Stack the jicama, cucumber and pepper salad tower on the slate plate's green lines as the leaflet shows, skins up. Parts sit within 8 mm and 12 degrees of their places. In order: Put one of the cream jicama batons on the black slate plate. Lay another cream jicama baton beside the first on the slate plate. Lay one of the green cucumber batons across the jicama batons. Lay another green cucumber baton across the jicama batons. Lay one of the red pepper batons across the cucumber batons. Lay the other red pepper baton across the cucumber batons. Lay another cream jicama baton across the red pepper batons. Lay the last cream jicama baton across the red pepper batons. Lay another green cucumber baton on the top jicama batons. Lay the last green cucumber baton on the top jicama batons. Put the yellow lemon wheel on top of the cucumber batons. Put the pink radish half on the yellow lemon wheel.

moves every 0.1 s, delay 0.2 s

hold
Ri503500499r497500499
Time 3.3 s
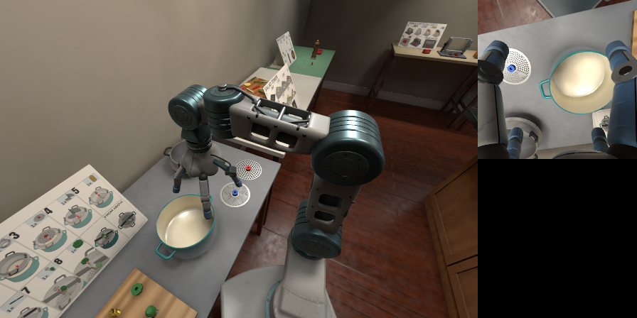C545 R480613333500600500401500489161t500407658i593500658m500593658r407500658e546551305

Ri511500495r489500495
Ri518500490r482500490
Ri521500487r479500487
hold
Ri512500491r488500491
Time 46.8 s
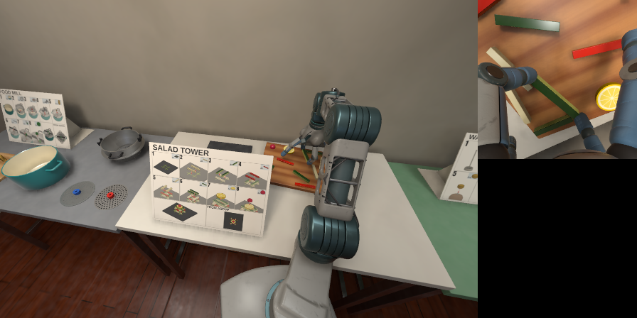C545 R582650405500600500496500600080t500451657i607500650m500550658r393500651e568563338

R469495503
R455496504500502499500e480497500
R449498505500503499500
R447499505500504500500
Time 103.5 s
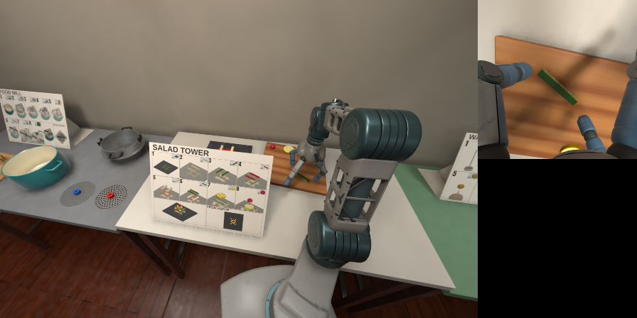C545 R574652381500600500434500575096t500443658i624500638m500557658r376500638e566554318

R499511500
hold
R500501500
hold
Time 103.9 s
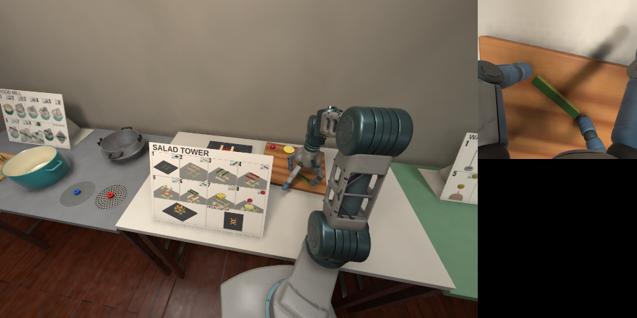C545 R573658381500600500434500575096t500443658i624500638m500557658r376500638e566555321

Rt500512500m500488500
hold
Rt500512500m500488500
Rt500501499i499500501m500496499
Rt500503499i494500505m500493499r503500503
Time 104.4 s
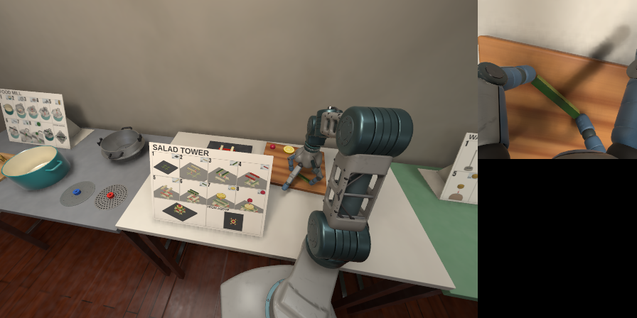C545 R573658381500600500434500575081t500451658i624500638m500551658r376500638e566555321

Ri493500506m500493498r506500505
R501497499t500505499i493500505m500492498r507500506
R500491500i493500505m500492499r506500505
R500483500i493500505r507500505
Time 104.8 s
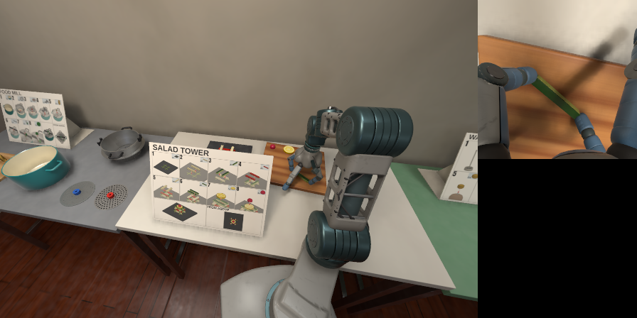C545 R573658381500600500434500575081t500451657i618500643m500550657r381500643e566555320

R500478500
R500481500i496500503r504500503
R500491500i495500503r505500503
hold
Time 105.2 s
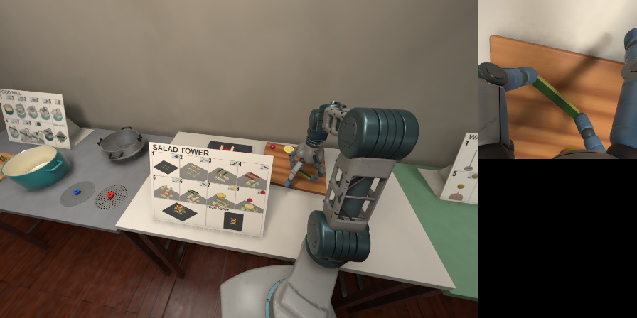C545 R573650381500600500434500575080t500451657i611500648m500550658r388500648e566553317

hold
Rr502500501
R495495503500499500500
R485488507500497500500
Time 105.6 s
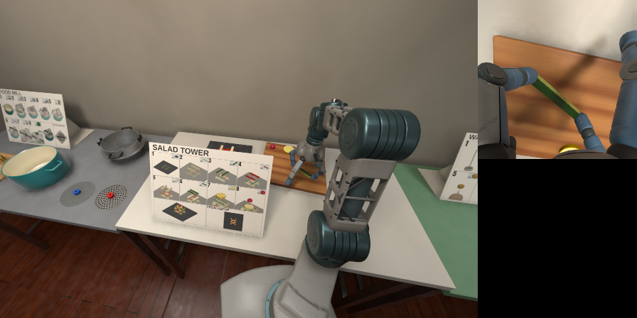C545 R573650381500600500434500575080t500451657i607500650m500550658r392500650e566553317

R472486512500494500500
R461490517500492500500
R455494520500490500500
R453497521500489500500
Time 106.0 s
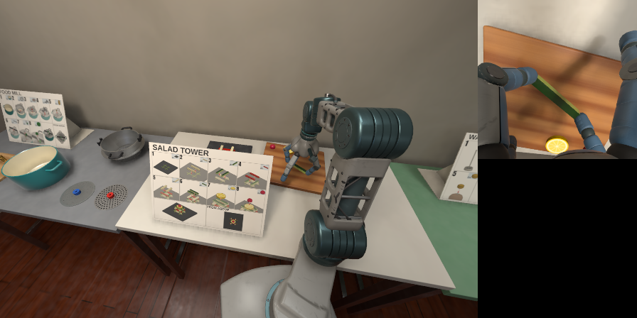C545 R563645386500600500429500570080t500451657i607500650m500550658r393500651e561553319

R453497521500489500500
R453497521500489500500
R453497521501489500500
R453498520501488500500
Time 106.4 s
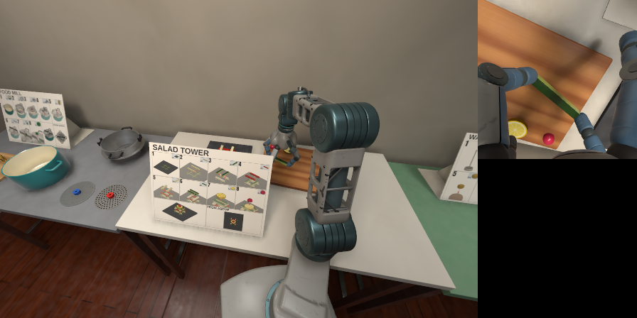C545 R543644395500600499418501558080t500451657i607500650m500550658r393500651e552556327

R453498521500488501500
R453497521500488501500
R453497521501488500500
R453497521501489500500
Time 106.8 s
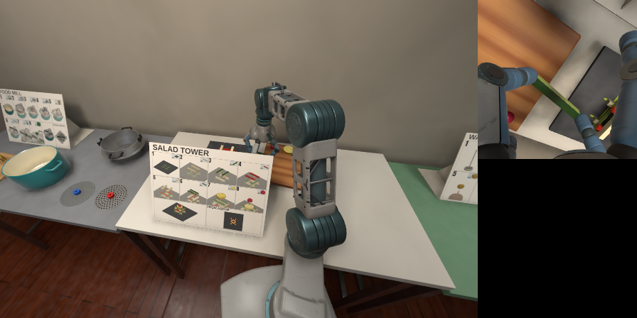C545 R523643403500600499410500543080t500451657i607500650m500550658r393500651e541560336

R453498521500489500500
R453498521500490500500
R454500520501491500500
R457504519501492501500
